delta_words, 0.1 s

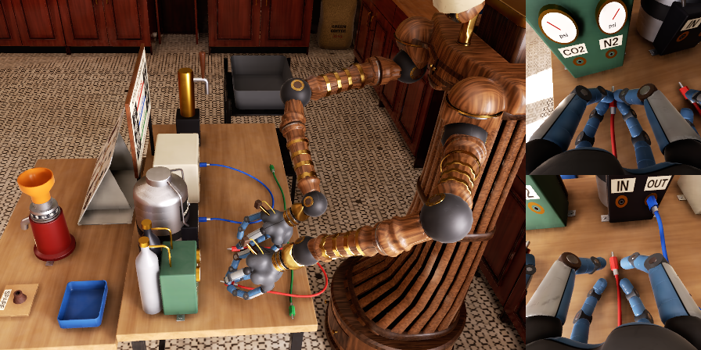R -10 1182 1210, -75 67 2, 49 53 70, 44, tips 0 -32 179, 32 0 179, 0 32 179, -32 0 178. L -51 1164 1032, -75 64 16, -29 -54 79, 13, tips 0 14 175, 10 0 173, 5 -19 177, -17 4 177. Base. Camera 1216, 2 59 80, 100 -4 0

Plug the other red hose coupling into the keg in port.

R left 16 up 3 away 2 ccw 5 tipleft 1 open 1t500500500i500500500m500500500r499500500 L right 0 close 13t500499500i498500499m495508496r508495496 B500500500
